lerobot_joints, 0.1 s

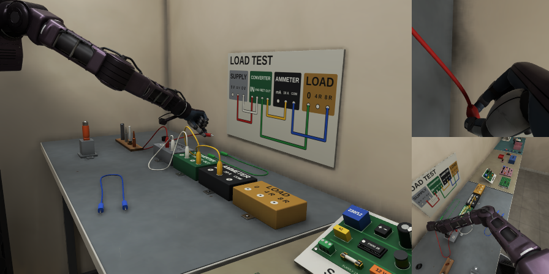R joints 0 62 -15 76 11 -29 20, 450 -577 72, 11 -61 -79, 99 4 11, 2, tips 13 29 104, 13 49 105, 6 38 53, -8 36 47, -18 35 43. Torso joints 790. Base. Camera -748 -1009 337, 92 33 -21, 34 -94 0
{"j1.pos": -0.4, "j2.pos": 62.4, "j3.pos": -15.1, "j4.pos": 76.2, "j5.pos": 11.1, "j6.pos": -28.8, "j7.pos": 19.9, "grip.pos": 2, "thumb_x.pos": 13.3, "thumb_y.pos": 29.0, "thumb_z.pos": 104.0, "index_x.pos": 13.3, "index_y.pos": 48.9, "index_z.pos": 104.8, "middle_x.pos": 5.7, "middle_y.pos": 38.1, "middle_z.pos": 53.1, "ring_x.pos": -8.4, "ring_y.pos": 36.0, "ring_z.pos": 46.8, "little_x.pos": -18.4, "little_y.pos": 35.1, "little_z.pos": 42.8, "t1.pos": 790.3, "forward.pos": 0.0, "left.pos": 0.0, "turn_left.pos": 0.0}

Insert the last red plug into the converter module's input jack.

{"j1.pos": -8.4, "j2.pos": 67.6, "j3.pos": -8.9, "j4.pos": 82.7, "j5.pos": 18.6, "j6.pos": -32.9, "j7.pos": 27.3, "grip.pos": 0, "thumb_x.pos": 14.3, "thumb_y.pos": 42.9, "thumb_z.pos": 99.0, "index_x.pos": 15.3, "index_y.pos": 35.0, "index_z.pos": 99.8, "middle_x.pos": 5.7, "middle_y.pos": 38.1, "middle_z.pos": 53.0, "ring_x.pos": -8.5, "ring_y.pos": 36.1, "ring_z.pos": 46.4, "little_x.pos": -18.2, "little_y.pos": 35.1, "little_z.pos": 42.9, "t1.pos": 790.2, "forward.pos": 0.0, "left.pos": -0.1, "turn_left.pos": 0.0}
